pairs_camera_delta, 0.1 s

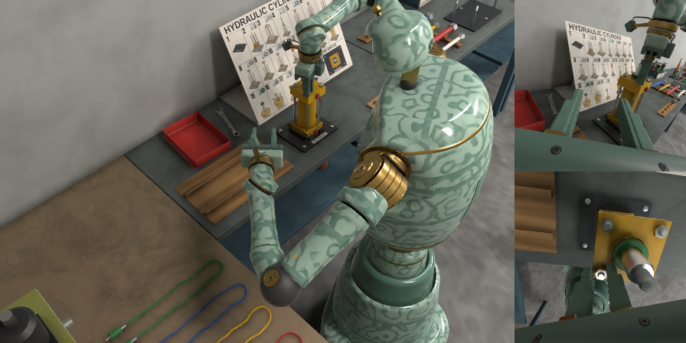R 159 -254 1675, 4 68 73, 46 -66 59, 17. L 19 -110 1516, 5 -71 70, 100 1 -6, 44. Base. Camera 1271, -4 -68 -73

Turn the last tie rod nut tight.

R: position x=+0 y=+0 z=+0 rotation rx=+0.0 ry=-0.4 rz=-0.4 grip=-1 | base forward=+0 left=+0 turn_left=+0.0
